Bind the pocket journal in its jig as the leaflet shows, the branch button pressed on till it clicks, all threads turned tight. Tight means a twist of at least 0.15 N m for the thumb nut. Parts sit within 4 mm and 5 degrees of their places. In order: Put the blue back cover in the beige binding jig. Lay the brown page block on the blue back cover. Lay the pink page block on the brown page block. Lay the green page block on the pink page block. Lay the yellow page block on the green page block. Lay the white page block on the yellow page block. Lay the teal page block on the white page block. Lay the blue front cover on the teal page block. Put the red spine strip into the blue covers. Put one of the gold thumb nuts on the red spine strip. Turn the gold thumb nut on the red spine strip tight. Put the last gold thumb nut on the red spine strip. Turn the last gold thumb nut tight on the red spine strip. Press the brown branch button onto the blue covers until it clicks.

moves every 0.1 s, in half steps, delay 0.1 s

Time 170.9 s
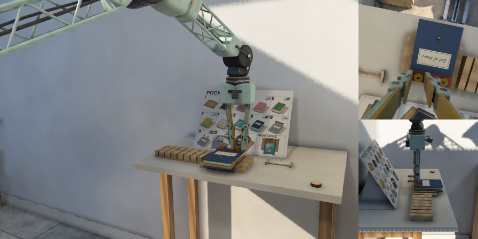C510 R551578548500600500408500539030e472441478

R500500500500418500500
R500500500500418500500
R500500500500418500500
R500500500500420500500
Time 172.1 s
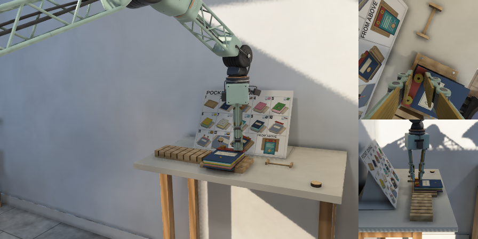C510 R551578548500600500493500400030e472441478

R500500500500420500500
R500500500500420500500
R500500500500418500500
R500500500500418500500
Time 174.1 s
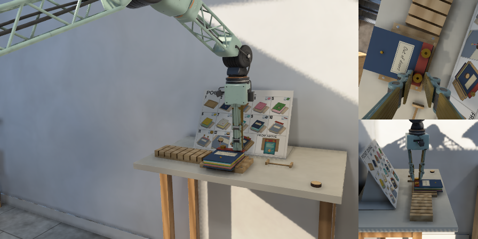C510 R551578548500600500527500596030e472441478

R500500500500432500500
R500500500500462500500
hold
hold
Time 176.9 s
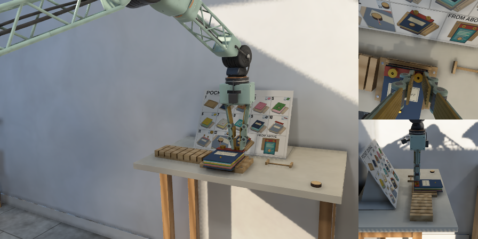C510 R551578548500600500585500448020e472441478

R501500502500582500500
R501500502502582499500
R501500502502582499500
R500500500502582499500
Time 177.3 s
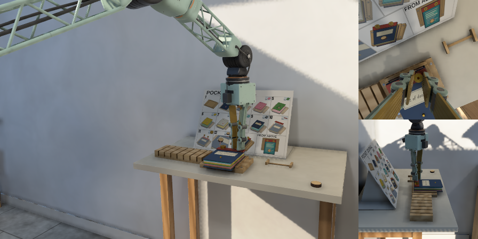C510 R551578548500600500533500406020e472441478

R501500502500582500500
R500500500500582500500
R500500500500582500500
R500500500500580500500
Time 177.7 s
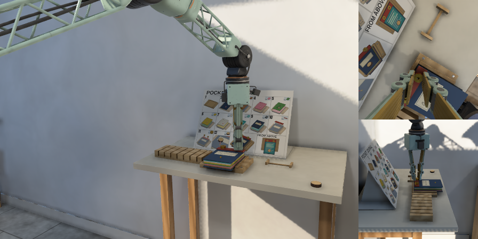C510 R551578548500600500481500402020e472441478

R500500500500580500500
R500500500502582499500
R500500500500582500500
R500500500500582500500
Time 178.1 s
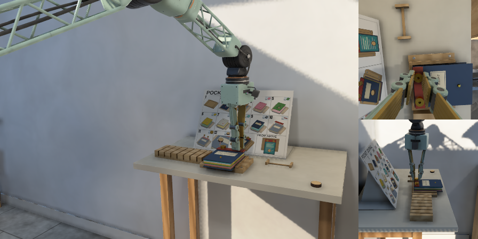C510 R551578548500600500429500430020e472441478

R500500500500582500500
R500500500502582499500
R500500500500582500500
R500500500500582500500
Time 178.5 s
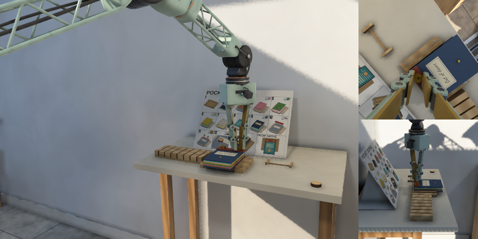C510 R551578548500600500401500483020e472441478

R500500500500580500500
R500500500502580499500
R500500500500578500500
R500500500500552500500
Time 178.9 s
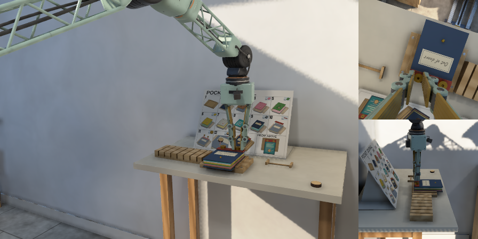C510 R551578548500600500409500541020e472441478

R500500500500520500500
hold
hold
R500500500500500500510
R500500500500500500509
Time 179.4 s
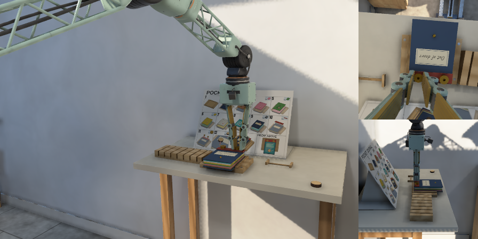C510 R551579548500600500417500555020e472441478

hold
hold
hold
hold
R500500500500486500500
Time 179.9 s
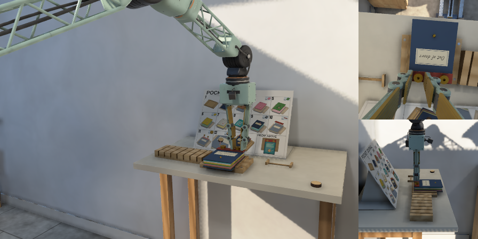C510 R551578548500600500417500555030e472441478

R500500500500454500500
R500500500500428500500
R500500500500418500500
R500500500500418500500
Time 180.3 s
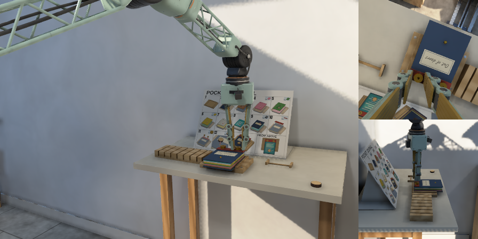C510 R551578548500600500401500514030e472441478

R500500500500418500500
R500500500500418500500
R500500500500418500500
R500500500500418500500
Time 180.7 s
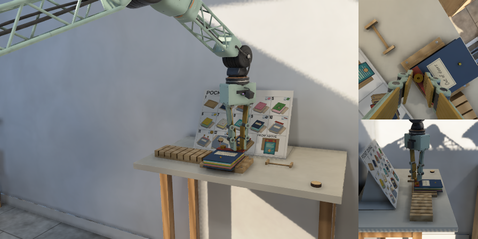C510 R551579548500600500408500462030e472441478

R500500500500418500500
R500500500500420500500
R500500500500420500500
R500500500500418500500
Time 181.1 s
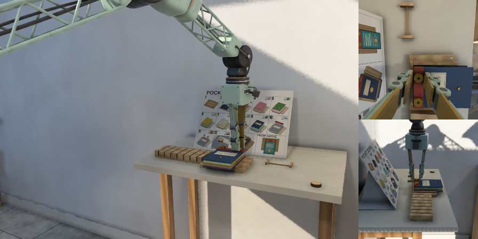C510 R551578548500600500446500416030e472441478

R500500500500418500500
R500500500500418500500
R500500500500420500500
R500500500499420498500
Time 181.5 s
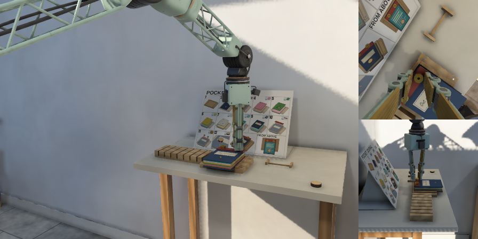C510 R551578548500600501503501400030e472441478

R500500500499418498500
R500500500500418500500
R500500500500418500500
R500500500500418500500
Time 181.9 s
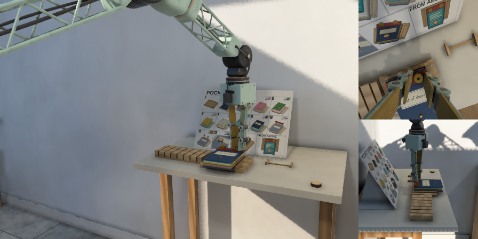C510 R551578548500600500559500420030e472441478

R500500500500420500500
R500500500500420500500
R500500500500418500500
R500500500500418500500
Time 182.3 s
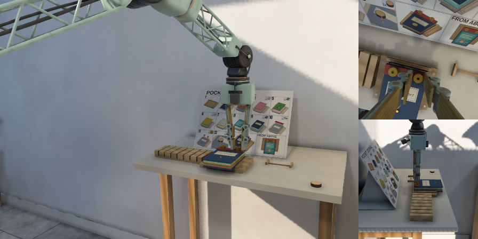C510 R551578548500600500594500467030e472441478

R500500500500418500500
R500500500500418500500
R500500500499418498500
R500500500499418498500
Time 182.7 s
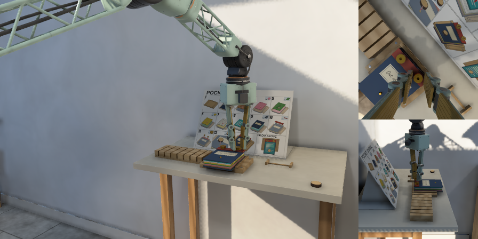C510 R551578548500600500594500534030e472441478

R500500500500420500500
R500500500500420500500
R500502500500418500500
R500500500500418500500
